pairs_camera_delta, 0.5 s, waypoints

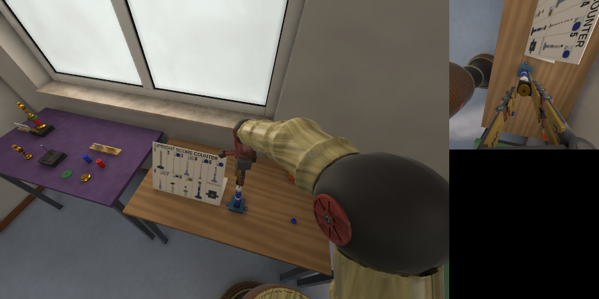R 70 122 782, 0 64 77, -4 -76 64, 35. Camera 991, 0 -64 -76

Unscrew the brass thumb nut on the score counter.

position x=+0 y=+1 z=+1 rotation rx=-0.1 ry=+39.9 rz=+47.0 grip=-16
